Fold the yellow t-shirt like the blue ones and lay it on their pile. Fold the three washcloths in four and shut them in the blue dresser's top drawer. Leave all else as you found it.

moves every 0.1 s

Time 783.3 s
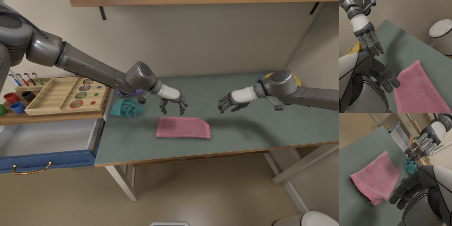C546 R572622371485595529401487493042t514521634i525580635m507580635r489580631e639549289 L505618364507599510400507499059t512487634i525411635m506411635r488411631e412523326 E500546

L516519502498502502500
L515519501499502502500
L513519501499502502500
L511520501499502502500
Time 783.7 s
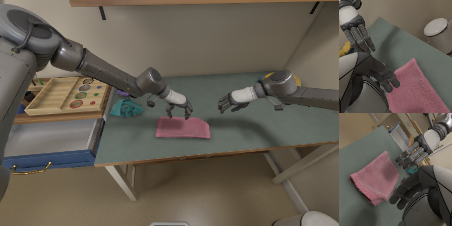C546 R572623371485595529401487493042t514521634i525580635m507580635r489580631e639549288 L511627364504600507400504502059t512487634i525411635m506411635r488411631e421529330 E500546

L509521500499501501500
L508521500499501501500
L507521500
L506522499
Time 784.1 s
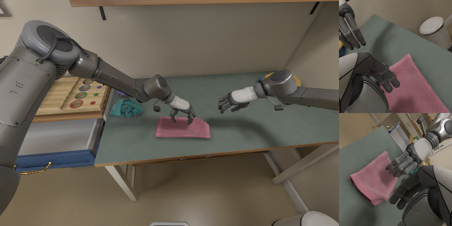C546 R572623371485595529401487493042t514521634i525580635m507580635r489580631e639549289 L515637365502600504400502504059t512487634i525411635m506411635r488411631e427536332 E500546

L505523500
L504522499
L501513499
hold
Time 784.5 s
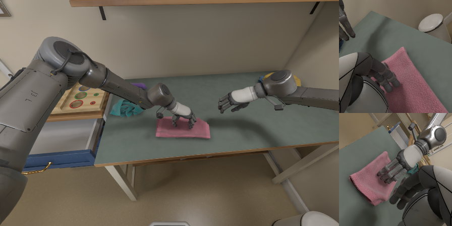C546 R572623371485595529401487493042t514521634i525580635m507580635r489580631e639549288 L517645365502600505400502504059t512487634i525411635m506411635r488411631e430544333 E500546

L499499499500500500500
hold
hold
hold
L499500499
